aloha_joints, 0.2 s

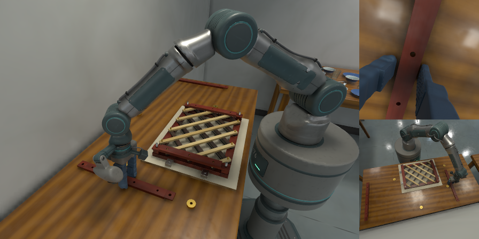R joints -11 55 76 8 45 29, 694 159 13, 5 11 -99, 38 92 12, 37. Torso joints 202. Base. Camera 522 604 576, -3 -83 -56, -100 2 2
[-0.200, 0.956, 1.335, 0.139, 0.784, 0.497, 0.42, 0.202, 0.000, 0.000, 0.000]

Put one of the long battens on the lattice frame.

[-0.200, 0.957, 1.335, 0.138, 0.785, 0.498, 0.22, 0.202, 0.000, 0.000, 0.000]
